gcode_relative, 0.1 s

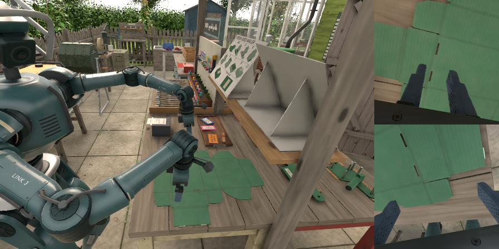R 546 -157 137, -3 25 -97, -10 -96 -25, 110. L 617 144 147, 14 -1 -99, 1 -100 1, 30. Base. Camera 498 -664 648, 11 87 -48, 99 -10 5

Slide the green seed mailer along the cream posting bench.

T1 G91 G1 X4.6 Y16.2 Z1.4 A-2.4 B-1.5 C1.1 S110.0
